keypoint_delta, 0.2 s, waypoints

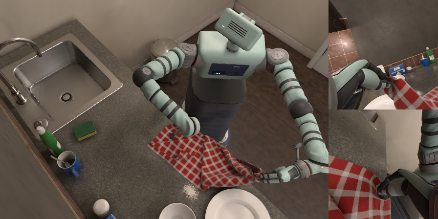R 101 1146 595, 8 100 2, -24 0 97, 0, tips 12 40 104, 18 44 105, 4 39 105. L 383 943 284, -73 68 8, 57 55 61, 0, tips 12 -32 106, 18 -44 106, 4 -43 108. Camera 1159, 2 86 51, 100 -2 0

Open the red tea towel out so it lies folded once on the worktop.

R499498499500501501500501501t502514494i499491496m500495497 L500501499502502502497497497t502479493i499510496m500510495
